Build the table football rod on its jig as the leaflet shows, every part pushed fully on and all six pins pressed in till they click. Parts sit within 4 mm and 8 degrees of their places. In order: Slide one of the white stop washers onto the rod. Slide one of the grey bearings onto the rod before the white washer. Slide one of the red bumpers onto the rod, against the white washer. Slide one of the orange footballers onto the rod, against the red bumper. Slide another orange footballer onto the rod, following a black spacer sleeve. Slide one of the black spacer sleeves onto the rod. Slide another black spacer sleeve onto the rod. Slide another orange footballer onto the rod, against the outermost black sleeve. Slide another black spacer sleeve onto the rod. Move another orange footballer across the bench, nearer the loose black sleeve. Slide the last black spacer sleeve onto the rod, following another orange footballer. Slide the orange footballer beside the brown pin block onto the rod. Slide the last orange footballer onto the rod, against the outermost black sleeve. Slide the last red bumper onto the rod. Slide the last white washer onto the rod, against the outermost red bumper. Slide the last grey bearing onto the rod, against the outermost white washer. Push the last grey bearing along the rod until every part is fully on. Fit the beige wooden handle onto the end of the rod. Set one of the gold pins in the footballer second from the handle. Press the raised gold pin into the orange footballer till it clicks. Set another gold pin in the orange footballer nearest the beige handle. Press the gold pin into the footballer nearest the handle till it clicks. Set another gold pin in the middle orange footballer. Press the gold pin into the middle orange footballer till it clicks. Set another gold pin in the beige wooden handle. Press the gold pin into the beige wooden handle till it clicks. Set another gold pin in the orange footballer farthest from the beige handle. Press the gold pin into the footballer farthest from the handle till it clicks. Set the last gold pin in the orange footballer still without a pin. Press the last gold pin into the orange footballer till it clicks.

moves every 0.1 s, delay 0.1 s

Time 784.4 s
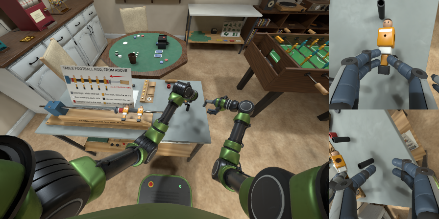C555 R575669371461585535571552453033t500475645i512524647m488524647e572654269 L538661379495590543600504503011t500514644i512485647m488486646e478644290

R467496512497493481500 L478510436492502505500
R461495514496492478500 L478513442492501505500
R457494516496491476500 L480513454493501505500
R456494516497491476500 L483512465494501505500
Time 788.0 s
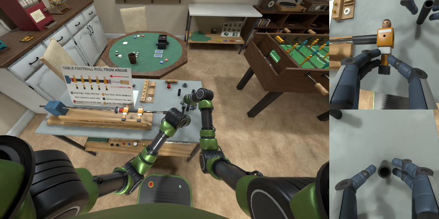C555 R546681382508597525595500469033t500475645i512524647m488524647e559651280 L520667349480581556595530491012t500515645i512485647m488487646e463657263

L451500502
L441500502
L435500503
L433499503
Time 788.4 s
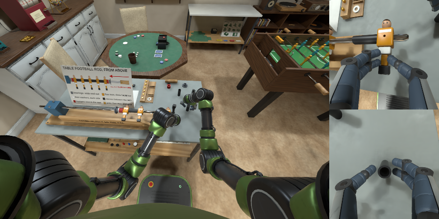C555 R546681382508597525595500469033t500475645i512524647m488524647e559651280 L505667350480581556595529491012t500515645i512485647m488487646e456658258

L432500503t500491496i500512495
L432500502t500492497i500511496
L434500503
L442500502i500510496
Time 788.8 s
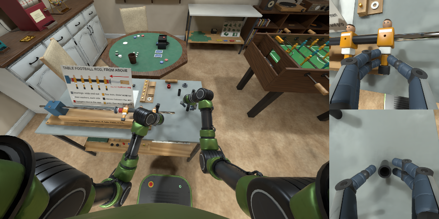C555 R546681382508597525595500469033t500475645i512524647m488524647e559651280 L482667351481581556595529491012t500515644i512485646m488486646e450659251

L453499502t500491497i500511496m500507497
L465500500t500493497i500510496m500506497
L473499500
L483499500
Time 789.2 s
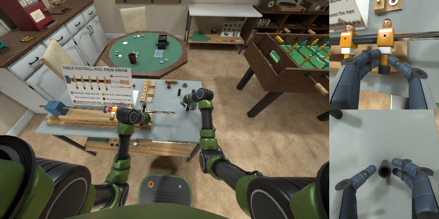C555 R546680382508597525595500469033t500475645i512524647m488524647e559651280 L465668352481581556595529491012t500515644i512485646m488487646e449659247

Lt500490497i500511496
Lt500489496i500512495m500507497
Lt500490497i500511496m500506498
Lt500492497i500510496m500505498
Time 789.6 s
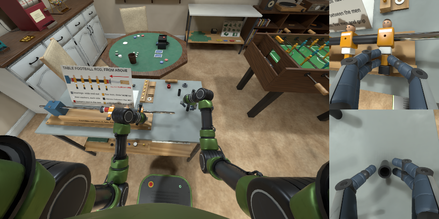C555 R546680382508597525595500469033t500475645i512524647m488524647e559651280 L461667352480581556595530491012t500515644i512485646m488487646e449659247

hold
Rt500505500i500495500m500495500 Lt500496499i500505498m500503499
Lt500499500i500501500m500501500
Rt500505500i500495500m500495500 Lt500502500i500499500m500499500
Rt500505500i500495500m500495500 Lt500503500i500497500m500497500
Rt500505500i500495500m500495500 Lt500504500i500496500m500496500
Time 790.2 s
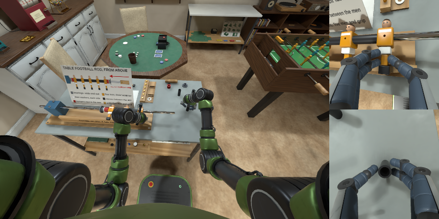C555 R546680382508597525595500469023t500479645i512520647m488520647e559651280 L461667352480581556595530491014t500516645i512485647m488486646e449659247

Rt500505500i500495500m500495500 Lt500508500i500492500m500491500
Rt500500501i500495500m500498500 Li500493500
Rt500503499i500498499m500497499 Lm500494500
Rt500509496i500494497m500493497 Lt500503500i500497500
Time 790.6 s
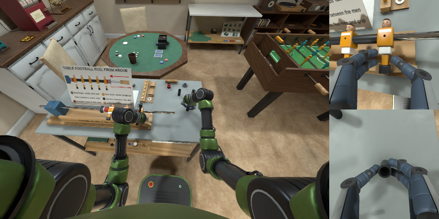C555 R546680382508597525595500469016t500482646i512516647m488516647e559651280 L461667352480581556595530491028t500523645i512478646m488478646e449659247

Rt500515494i500490496m500489496
R500497499
R500492499 L501497499
R500485499499501502500t500512495i500489496m500489496 L502495500
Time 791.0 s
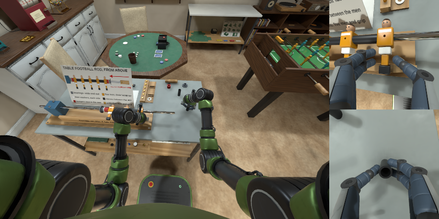C555 R546680382508597525595500469013t500485645i512515646m488515646e559651280 L461667352480581556595530491034t500526645i512475646m488476646e449659247

R500478498498502506500 L503492500
R500474496496505514500 L503491501
R499474492493509525500 L503491501
R498479487490513535500t500513494i500488495 L502493500
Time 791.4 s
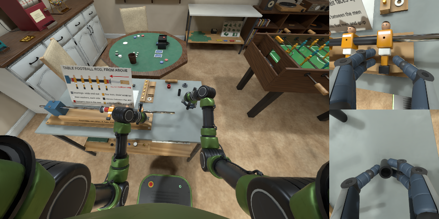C555 R546674382503597523594505467013t500485645i512515646m488515646e560650282 L462665353480581556595530491034t500526645i512475646m488475646e449659249

R497486484487514540500m500488495
R497493481486515541500t500514494i500487495
R496498480486514541500
R495501479486515541500
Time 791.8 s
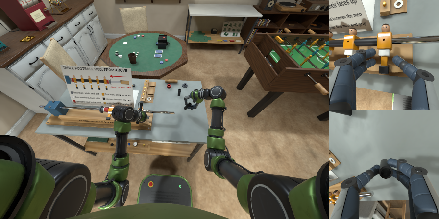C555 R544669377465593512579537450012t500485644i512515646m488515646e565651280 L462664353480581556595530491034t500526645i512475646m488475646e449659250

R494503479486514541500
R494505479485514541500
R493506478485514541500
R492506478485514540500
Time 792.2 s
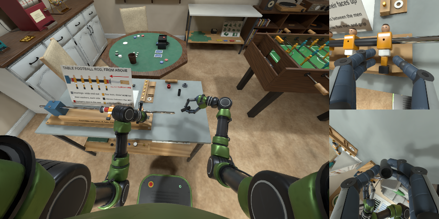C555 R541669370427568507546556431012t500485644i512515646m488515646e567654272 L462664353480581556595530491034t500526645i512475647m488475646e449659250

R490505479486513538500
R491504482487511533500
R491504485490508526500
R494503490493506518500
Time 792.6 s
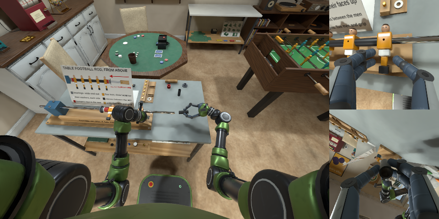C555 R538670364406531511508555417012t500485644i512515646m488515646e565657261 L462664353480581556595530491034t500526645i512475647m488475646e449659250

R496502494
hold
hold
hold
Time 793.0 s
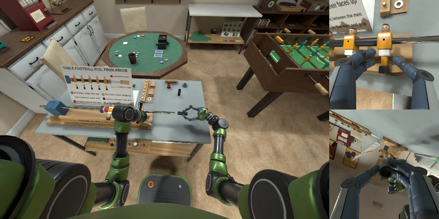C555 R537671361403517515495550414012t500485644i512515646m488515646e564658256 L462664353480581556595530491034t500526645i512475647m488475646e449659250

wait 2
R492499500500497499500
R485498501500495497500
R482498501500495497500
R484499501
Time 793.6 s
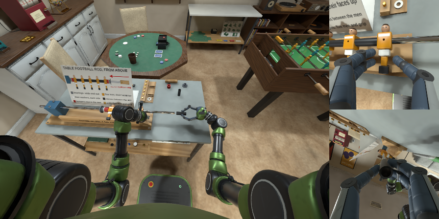C555 R534671362402519512499550413012t500485644i512515646m488515646e564658257 L462664353480581556595530491034t500526645i512475647m488475646e449659250

R485499500
R484499500 L500499499
R479499500
R474500500
